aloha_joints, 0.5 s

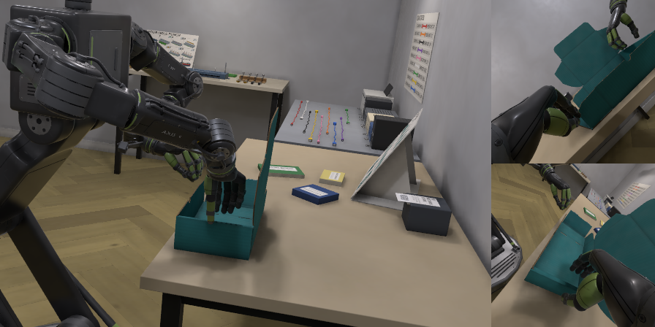R joints 83 47 -104 94 122 -47 -63, 448 -132 861, -2 6 -100, -3 100 6, 49, tips 15 16 125, 21 79 126, 4 82 127, -12 78 122, -28 82 109. L joints 39 62 -124 136 -69 -89 108, 284 189 831, 65 -5 -75, -74 17 -65, 0, tips 15 -41 124, 21 -51 126, 5 -49 125, -13 -51 122, -28 -53 109. Torso joints 416. Base. Camera 764 -1268 1293, -22 94 -26, 96 25 11
[0.672, 1.079, -2.160, 2.373, -1.206, -1.553, 1.885, 0.00, 0.015, -0.041, 0.124, 0.021, -0.051, 0.126, 0.005, -0.049, 0.125, -0.013, -0.051, 0.122, -0.028, -0.053, 0.109, 1.455, 0.826, -1.811, 1.638, 2.128, -0.827, -1.107, 0.51, 0.015, 0.016, 0.125, 0.021, 0.079, 0.126, 0.004, 0.082, 0.127, -0.012, 0.078, 0.122, -0.028, 0.082, 0.109, 0.416, 0.000, 0.000, 0.000]

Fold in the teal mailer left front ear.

[0.451, 0.887, -2.038, 2.288, -1.256, -1.720, 1.782, 0.00, 0.015, -0.043, 0.123, 0.021, -0.049, 0.125, 0.005, -0.049, 0.124, -0.013, -0.052, 0.122, -0.028, -0.054, 0.109, 1.452, 0.600, -1.843, 1.570, 2.029, -0.800, -1.006, 0.60, 0.015, 0.011, 0.125, 0.021, 0.083, 0.126, 0.004, 0.083, 0.125, -0.012, 0.083, 0.121, -0.028, 0.086, 0.109, 0.418, 0.000, 0.000, 0.000]
